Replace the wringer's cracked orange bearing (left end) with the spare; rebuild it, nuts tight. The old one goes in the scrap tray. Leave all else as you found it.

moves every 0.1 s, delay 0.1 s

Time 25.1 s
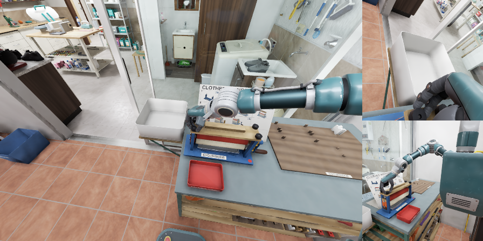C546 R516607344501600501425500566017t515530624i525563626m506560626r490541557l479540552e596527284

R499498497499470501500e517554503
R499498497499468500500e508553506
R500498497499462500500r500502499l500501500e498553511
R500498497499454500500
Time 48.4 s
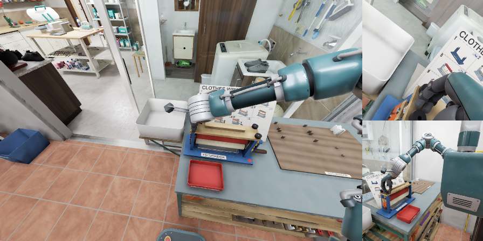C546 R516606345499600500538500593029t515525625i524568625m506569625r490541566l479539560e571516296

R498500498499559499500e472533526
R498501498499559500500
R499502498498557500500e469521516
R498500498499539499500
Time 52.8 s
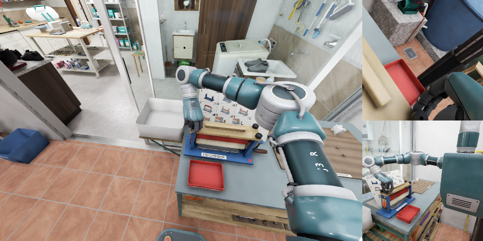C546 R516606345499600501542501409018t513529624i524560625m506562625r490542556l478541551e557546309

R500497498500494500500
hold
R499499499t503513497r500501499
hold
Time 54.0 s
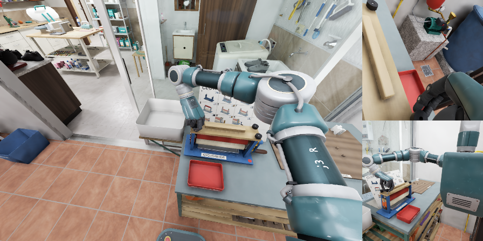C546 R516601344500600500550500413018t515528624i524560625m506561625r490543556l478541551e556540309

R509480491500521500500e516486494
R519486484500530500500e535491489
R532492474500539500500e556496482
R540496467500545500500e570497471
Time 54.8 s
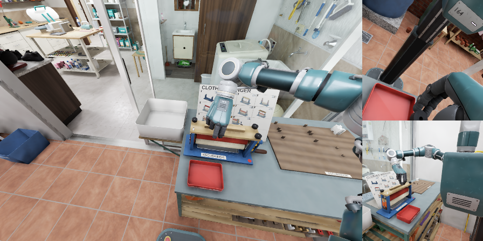C546 R542596324501600501446501416018t515528624i524560625m506561625r490543556l478541551e600535285

R534523470500554500500e555515432
R527535475500554501500e545521432
R520546482499553501500e534524439
R515552487500551500500e524525448
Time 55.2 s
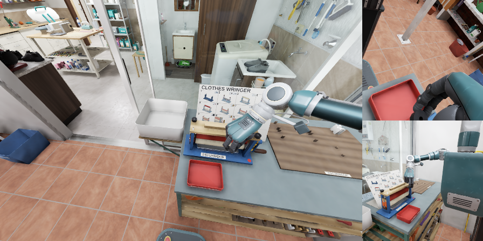C546 R554609314501600500403501478018t515528624i524560625m506561625r490543556l478541551e619542258

R512555490500549500500e518526453
R510555490501548500500e513528458
R508550492501544500500e508525468
R505545494501536500500
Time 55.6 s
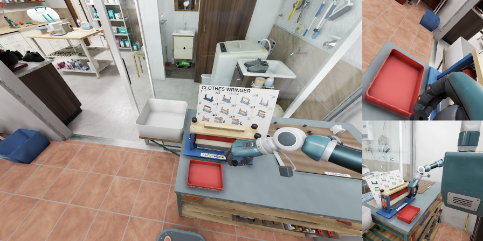C546 R558632311500600499410501544018t515528624i524560625m506561625r490543556l478541551e624552242

R502542497501523500500
R499540498501511500500
R499534499e498515507
R499525499500501499500e499516503
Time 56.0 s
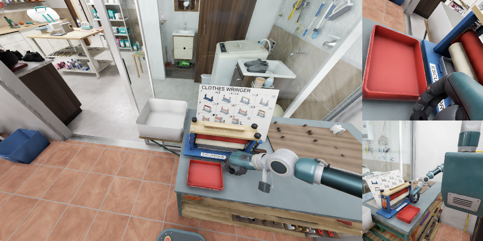C546 R559648310500600500422500562018t515528624i524560625m506561625r490543556l478541551e624557243

R499516499
R498510499
R498505499501500500500
R498502499
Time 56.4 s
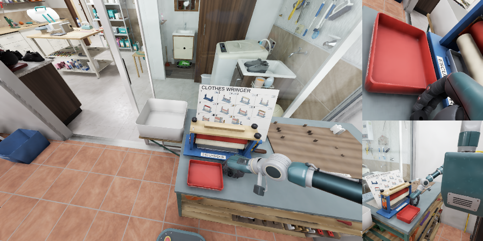C546 R559653310500600500422501563018t515528624i524560625m506561625r490543556l478541551e624560245

hold
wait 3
R498499499
R497499499
hold
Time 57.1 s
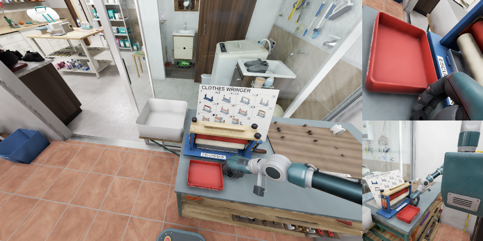C546 R559653310500600500422500563018t515528624i524560625m506561625r490543556l478541551e624561245

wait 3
R499501498
R499502499
R498503499
R498503499
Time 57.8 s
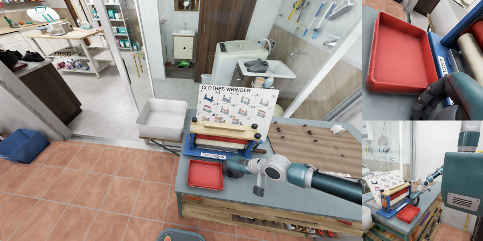C546 R559654310500600500422500563018t515528624i524560625m506561625r490543556l478541551e623561245

R499499499
R499499499
hold
hold
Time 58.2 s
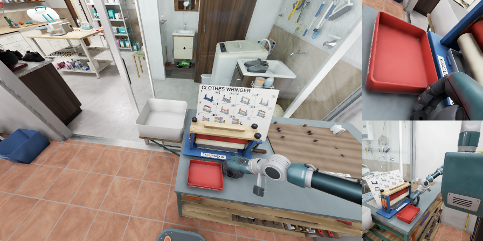C546 R559654310500600500422500563018t515528624i524560625m506561625r490543556l478541551e623561245

hold
hold
Rt502508498i499495498m500496498
R498499499t500501500i500499500m500499500
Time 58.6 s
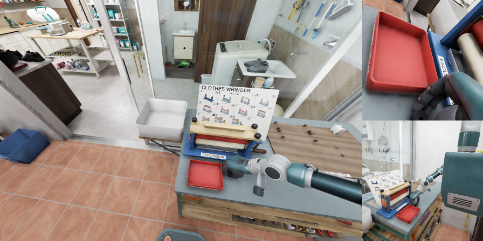C546 R559654310500600500422500563018t515528624i524560625m506561625r490543556l478541551e623561245

Rt500499500i500501500m500501500
Rt500499500i500502500m500502500
Rt500499500i500502500m500503500
Rt500498500i500503500m500503500
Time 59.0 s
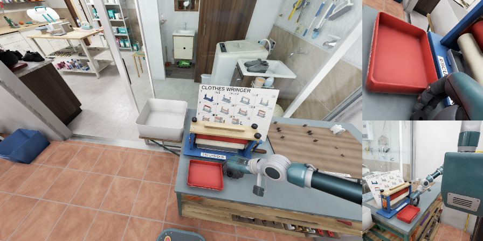C546 R559653310500600500422500563022t515526625i524562625m506563625r490543556l478541551e623561245

Rt500494500i500509500m500508500r500499502l500499502
Ri500509500m500508500r500499504l500499503
Rt500497500r500497505l501497504
Ri500504500r500499506l501499505
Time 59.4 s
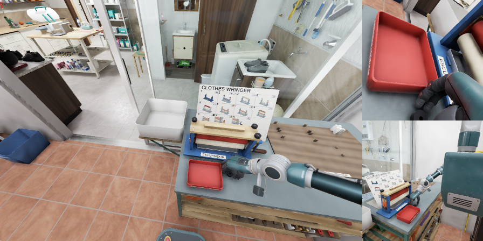C546 R559653310500600500422500563036t515521625i524571625m506571625r490541559l478540554e623561245

Rm501501500
Rr500500504l500500503
R498497499
R498489498r500500502l500500502
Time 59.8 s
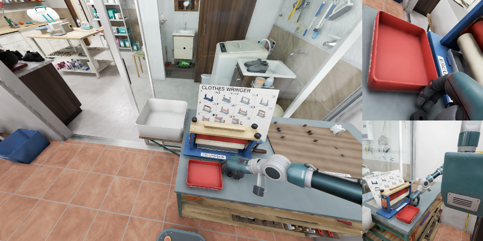C546 R559653310500600500422500563037t515521625i524572625m507572625r490540565l479539558e623561245

R498478499
R499464499500501500500r500500501
R499453499500503500500
R499446498500509500500
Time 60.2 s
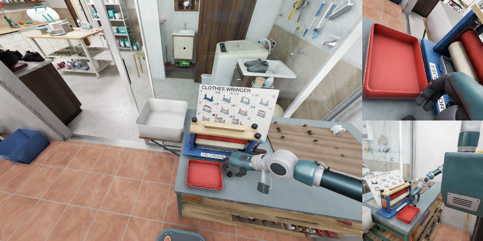C546 R559640310500600500423500564037t515521625i524573625m507572625r490540566l478539559e625557238

R498443499500513500500
R498442499499515500500
R498443499499515500500
R498443499500515499500
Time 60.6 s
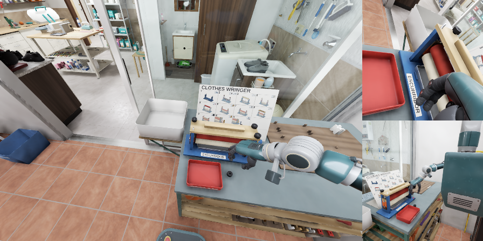C546 R559616310500600500438500578037t515521625i524573625m507572625r490540566l479539559e626554229

R497447501500517500500
R492456506499523500500
R487469513499529500500e498484527
R481483520500534500500e494482546
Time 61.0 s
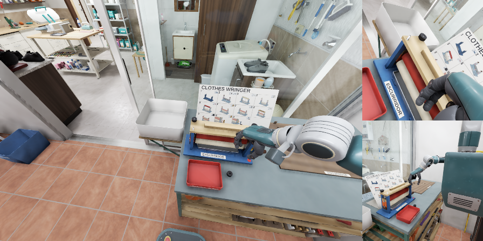C546 R557598313500600500466500594037t515521625i524573625m507572625r490540566l479539559e625550234

R478492523500537500500
R474498526499541500500
R472500529499546500500
R469501532500550500500e453481588
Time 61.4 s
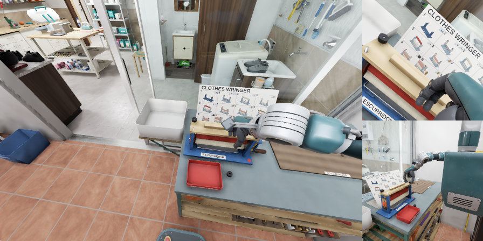C546 R548596323500600499523501597037t515521625i524573625m507572625r490540566l479539559e616543263

R468500533500553500500e439485584
R467501533499554500500e431482573
R466501533499555500500e424470559
R468501533499555499500e418460544
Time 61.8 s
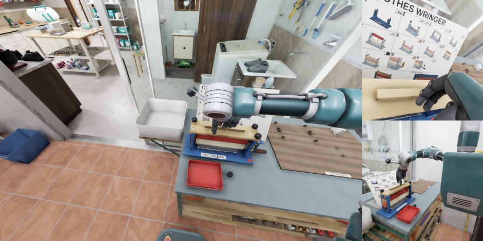C546 R535596337499600500584501555037t515521625i524573625m507572625r490540566l479539559e589533293

R468500534499555499500e413463533
R470500533500554499500e421484526
R472500531501551500500e435509523
R476503527500547500500e444522519
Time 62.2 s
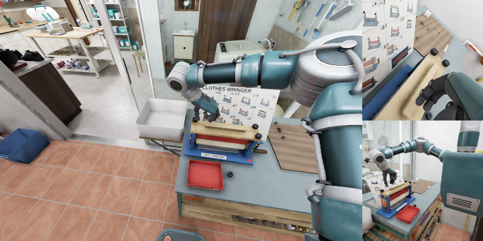C546 R524596351500600500598500481037t515521625i524573625m507572625r490540566l479539559e558526305

R481508521500542500500e455530516
R486513515501536500500e468536513
R493519506500525500500e483532508
R498521501500513500500e488517504
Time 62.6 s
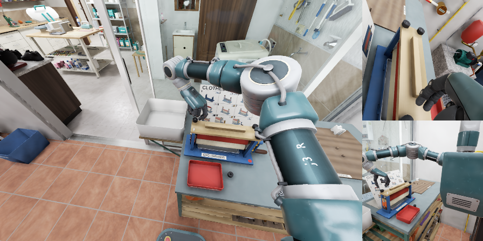C546 R518601358500600500576499435037t515521625i524573625m507572625r490540566l479539559e544538309

R500518499501505500500e494507501
R500514499e496505501
R500508498e498504501
hold
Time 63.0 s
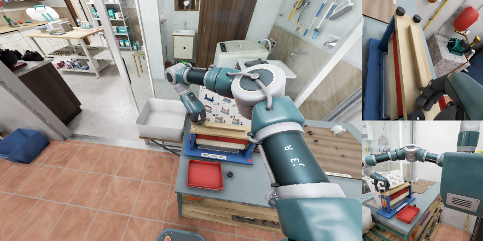C546 R518607358500600500573500432037t515521625i524573625m507572625r490540566l479539559e543540310

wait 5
R500500499
hold
hold
Rt500502500
Rt500506500i500495500m500495500
R500499499500499501500t500506500
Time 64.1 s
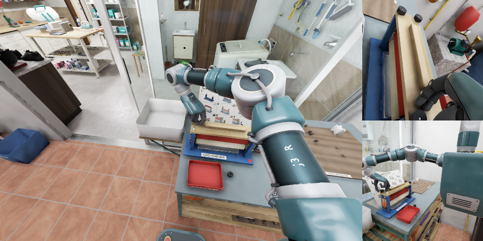C546 R518607358500600500573500432034t515523625i524572625m507572625r490540566l479539559e543540310

R500499499500498501500t500506500i500495500m500495500e502506502
R500499499500497500500t500506500i500495500m500495500e502508502
R499500498500497500500t500503500i500495500m500495500e502507501
R499500498500496500500t500500499i500495500m500495500e501505501
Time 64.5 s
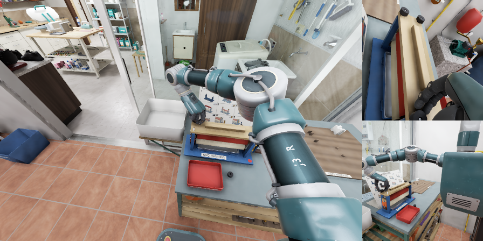C546 R518607358500600500576501435022t515528625i524565625m507565625r490540566l479539559e545541310

R500500498500493500500i500495500m500495500e503506501
R500500499500489500500i500495500m500495500e505508501
R499499499500480500500t500506499i500498499m500499499
R498499499501470500500t501516497i499496498m499496498r500500498l500500498
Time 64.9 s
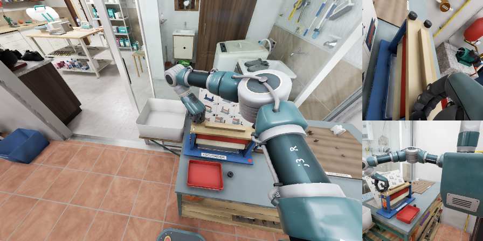C546 R519607358499600500586500448020t515526624i524562626m507561626r490540566l479539559e547542310

R498499499501458500500t502524493i498492497m499493496r500500497l501500497
R499499499501450500500t502524492i498489496m499490495
R500499499501446500500i498487496m500489495r500500497l501501497
R500498499501445500500r500500497
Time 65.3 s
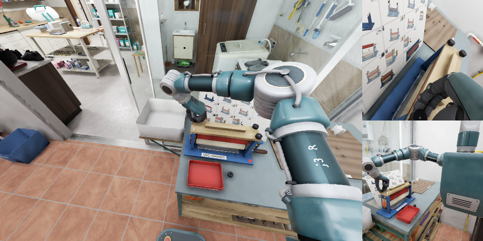C546 R518607358499600500599501513016t516530624i524562625m506561625r490540563l479539556e557536308

R500498499501445500500t501521493l500500498e536484487
R500498499501445500500i498488496r500500497l500500498
R499498499501445500500e542491482
R499498499501445500500t500522492r500501497l500501498
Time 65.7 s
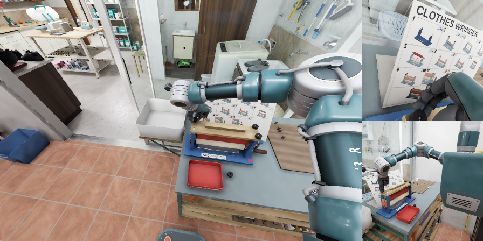C546 R518607358500600500561500580016t516530624i524562625m506561625r490540559l479540554e573531302

R499498499501445500500e545499477
R499498499501446501500
R499497498501450501500r500501498l500501498e535505479
R500497499501455501500
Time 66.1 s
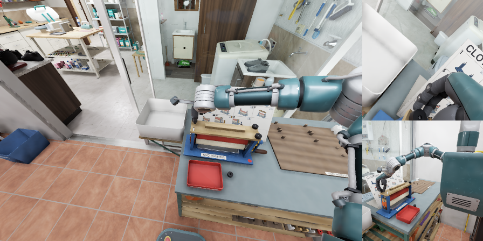C546 R518607358500600500489500599016t516531624i525563626m506562625r490541557l478541552e588532293

R499498499501459501500
R499497499500463501500t500520493i497487495r499502499
R499497499500467501500
R500497499501468501500e506514499
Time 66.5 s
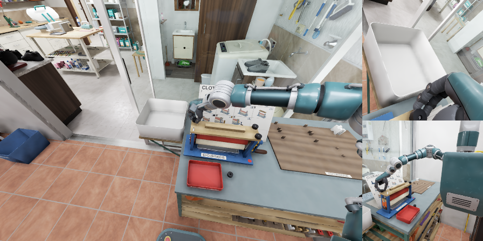C546 R518608358500600500439500579016t515531624i524563625m506562625r490543556l478542551e595535289

R500497499501467501500
R500497500500466501500
R500497500499465501500
R500497500500459500500e486528515
